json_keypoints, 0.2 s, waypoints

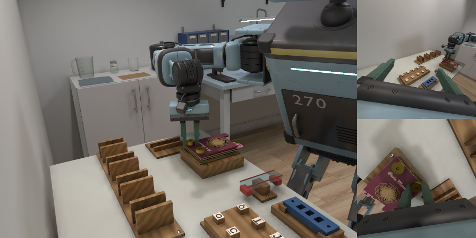R 354 -302 75, -1 0 -100, 67 -75 0, 25. L 432 292 285, 47 -87 -13, -88 -45 -17, 110. Base. Camera 964 250 451, -67 -66 -35, -68 73 -6
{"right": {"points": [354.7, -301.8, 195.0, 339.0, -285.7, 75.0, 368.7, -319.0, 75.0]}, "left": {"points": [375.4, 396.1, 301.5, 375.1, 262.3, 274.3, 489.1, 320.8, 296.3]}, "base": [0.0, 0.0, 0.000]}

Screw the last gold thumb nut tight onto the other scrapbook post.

{"right": {"points": [356.3, -300.3, 194.0, 353.2, -289.6, 74.1, 358.1, -310.5, 74.0]}, "left": {"points": [376.0, 396.7, 301.5, 375.7, 262.9, 274.5, 489.7, 321.4, 296.4]}, "base": [-0.1, 0.2, 0.000]}
